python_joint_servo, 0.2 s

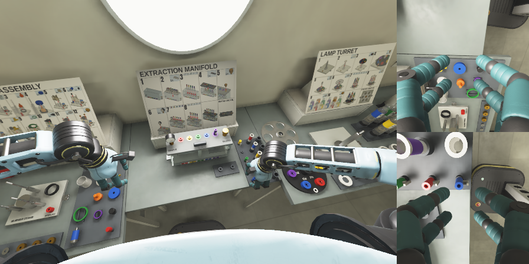R joints 57 70 -100 123 -125 63 58, 310 -261 76, 0 0 -100, -100 -8 0, 31, tips 19 -24 131, 19 23 131, -19 23 131, -19 -24 131. L joints 105 75 -124 139 -102 75 -108, 317 243 220, 0 0 -100, -99 -12 0, 32, tips 19 24 131, 19 -24 131, -19 -24 131, -19 23 131. Torso joints 829. Base. Head -5 55. Camera 124 -6 718, 57 -5 -82, -9 -100 0
right.servo_j([0.993, 1.226, -1.753, 2.149, -2.181, 1.106, 1.006])
right.gripper.move(0.031)
right.move_thumb(0.019, -0.024, 0.131)
right.move_index(0.019, 0.023, 0.131)
right.move_middle(-0.019, 0.023, 0.131)
right.move_ring(-0.019, -0.024, 0.131)
left.servo_j([1.839, 1.314, -2.159, 2.433, -1.784, 1.303, -1.890])
left.gripper.move(0.032)
left.move_thumb(0.019, 0.024, 0.131)
left.move_index(0.019, -0.024, 0.131)
left.move_middle(-0.019, -0.024, 0.131)
left.move_ring(-0.019, 0.023, 0.131)
torso.move(0.829)
base.move(0.000, 0.000, 0.000)
head.move(-0.089, 0.961)

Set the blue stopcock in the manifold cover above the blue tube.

right.servo_j([0.976, 1.200, -1.760, 2.113, -2.197, 1.084, 1.010])
right.move_middle(-0.019, 0.024, 0.131)
left.move_middle(-0.019, -0.023, 0.131)
left.move_ring(-0.019, 0.024, 0.131)
head.move(-0.092, 0.960)
